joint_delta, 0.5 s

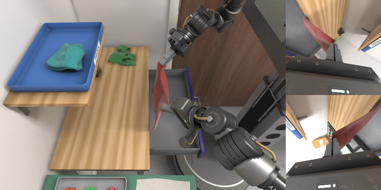R joints 1 24 -31 135 -30 -57 -48, 418 -71 1020, 66 54 -52, -41 -32 -85, 2. L joints 2 41 -29 133 -33 -41 -26, 417 144 999, 61 -58 -55, 54 -22 82, 2. Torso joints 881. Base. Camera 477 516 1557, 3 -61 -79, -100 -2 -2

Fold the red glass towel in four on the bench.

R416447551489581505358498 L426435537522587421286498 B500500500
